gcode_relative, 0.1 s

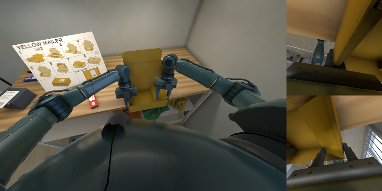R 396 -198 840, -29 12 -95, -5 -99 -11, 55. L 396 5 807, -46 1 -89, -2 -100 0, 9. Base. Head -13 54. Camera 100 -15 1302, 58 -13 -80, -22 -98 0

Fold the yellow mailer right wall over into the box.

T1 G91 G1 X-0.7 Y-1.5 Z-5.9 A-1.6 B1.7 C0.7 S52.1
T2 G91 G1 X0.0 Y0.0 Z0.0 A0.0 B0.0 C0.0 S0.0
